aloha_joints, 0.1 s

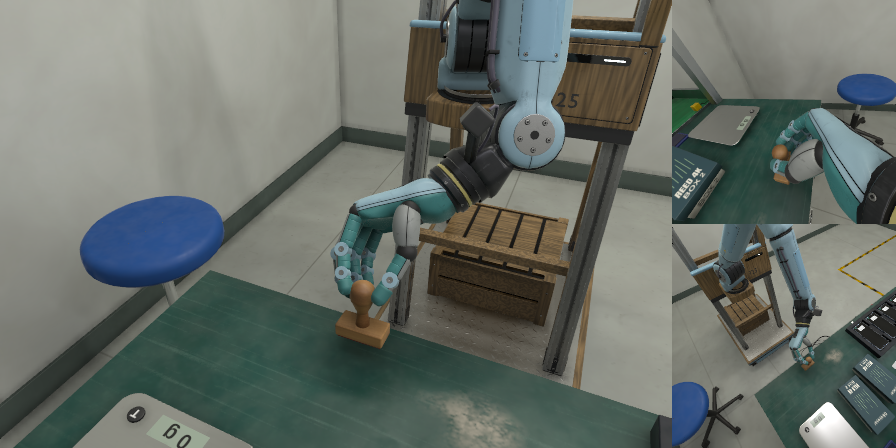R joints -18 33 -1 122 81 -50 33, 844 -35 97, 74 -1 -67, -1 -100 0, 20, tips 15 26 125, 21 61 126, 3 61 126, -12 54 122, -28 56 109. Torso joints 510. Camera 1212 136 447, -73 -40 -55, -45 89 -4
[-0.320, 0.585, -0.012, 2.134, 1.410, -0.871, 0.579, 0.21, 0.015, 0.026, 0.125, 0.021, 0.061, 0.126, 0.003, 0.061, 0.126, -0.012, 0.054, 0.122, -0.028, 0.056, 0.109, 0.510]

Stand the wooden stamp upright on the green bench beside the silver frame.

[-0.233, 0.575, -0.057, 2.104, 1.346, -0.796, 0.544, 0.05, 0.016, 0.041, 0.122, 0.020, 0.053, 0.123, 0.004, 0.056, 0.124, -0.012, 0.054, 0.122, -0.028, 0.056, 0.109, 0.510]
